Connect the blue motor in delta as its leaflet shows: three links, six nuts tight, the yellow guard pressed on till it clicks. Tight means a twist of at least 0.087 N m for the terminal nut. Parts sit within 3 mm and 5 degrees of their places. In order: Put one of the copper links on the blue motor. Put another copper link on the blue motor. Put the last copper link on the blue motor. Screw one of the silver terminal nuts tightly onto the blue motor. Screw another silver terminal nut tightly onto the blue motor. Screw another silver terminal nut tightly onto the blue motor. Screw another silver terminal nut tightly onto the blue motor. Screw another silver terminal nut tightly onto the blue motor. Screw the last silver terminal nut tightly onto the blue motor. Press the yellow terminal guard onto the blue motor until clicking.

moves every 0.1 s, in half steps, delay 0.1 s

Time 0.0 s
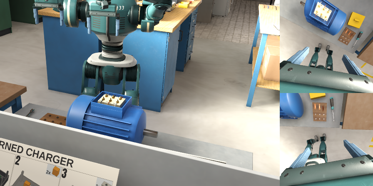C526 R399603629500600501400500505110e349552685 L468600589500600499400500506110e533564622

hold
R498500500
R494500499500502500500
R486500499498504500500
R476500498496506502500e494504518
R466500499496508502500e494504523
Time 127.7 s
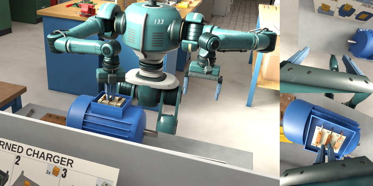C526 R480656543500600501599500516009e419610584 L570639524500600500405500531110e635590562

R500500500500616500500
R500500500500616500500
R500500500500616500500
R502500500500618500500
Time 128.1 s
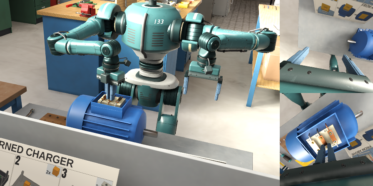C526 R480656543500600501576500435009e419612585 L570639524500600500405500531110e635590562

R502500500500616500500
R500500500500608500500
R500500500500568500500
R500500500500526500510
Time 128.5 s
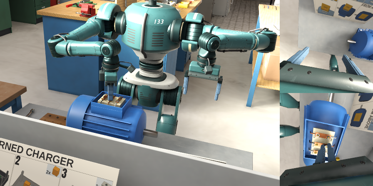C526 R480656543500600500505500400009e420615585 L570639524500600500405500531110e635590562

R500500500500504500507
hold
hold
R500500500500492500500
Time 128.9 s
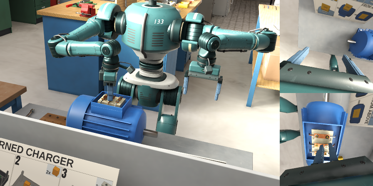C526 R480656543500600500501500400016e420615585 L570639524500600500405500531110e635590562

R500500500500452500500
R500500500500408500500
R500500500500388500500
R500500500500384500500
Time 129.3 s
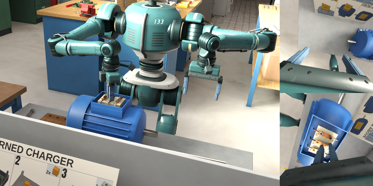C526 R480656543500600500545500411016e419614585 L570639524500600500405500531110e635590562

R500500500500382500500
R500500500500384500500
R500500500500384500500
R500500500500384500500
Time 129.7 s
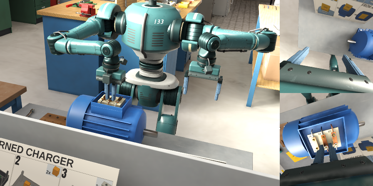C526 R481656543500600501597500477016e419612585 L570639524500600500405500531110e635590562

R500500500500384500500
R500500500500384500500
R500500500500384500500
R500500500500382500500
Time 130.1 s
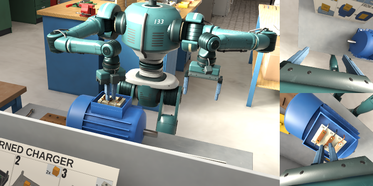C526 R480656543500600501580500559016e419610584 L570639524500600500405500531110e635590562

R500500500500382500500
R500500500500384500500
R500500500500384500500
R500498500500384500500
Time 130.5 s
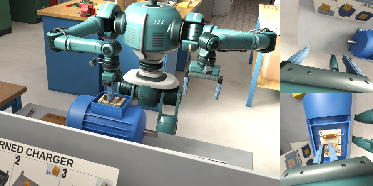C526 R480656543500600500506500600016e418608584 L570639524500600500405500531110e635590562

R500500500500384500500
R500500500502384500500
R500500500502384500500
R500500500500384500500
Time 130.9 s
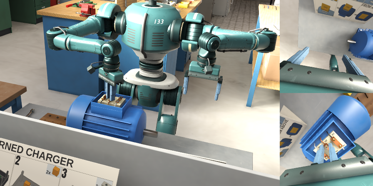C526 R480656543500600500427500569016e418606584 L570639524500600500405500531110e635590562

R500500500500384500500
R500500500500382500500
R500500500500382500500
R500500500500392500500
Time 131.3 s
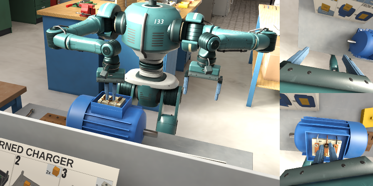C526 R480656543500600500403500477016e418605584 L570639524500600500405500531110e635590562

R500500500500434500500
R500500500500476500500
hold
hold
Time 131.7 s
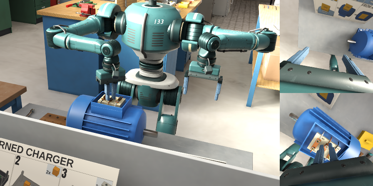C526 R480656543500600500414500449016e418604584 L570639524500600500405500531110e635590562

R500500500500500500484
hold
hold
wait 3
R500500500500508500500
